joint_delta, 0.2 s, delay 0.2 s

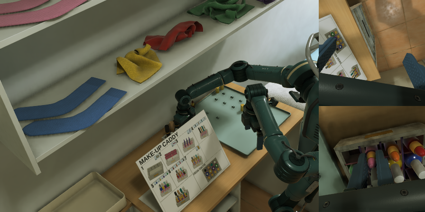R joints 72 53 -83 62 84 -79 64, 536 -438 70, 0 0 -100, 82 58 0, 15. L joints 101 9 -76 100 -76 104 -86, 351 -32 330, 0 0 -100, 0 100 0, 110. Torso joints 403. Base. Camera 799 1001 1362, -8 -79 -61, -98 19 -12

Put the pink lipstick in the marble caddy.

R492495500492498509498486 L500500500499500500499500 B500500500
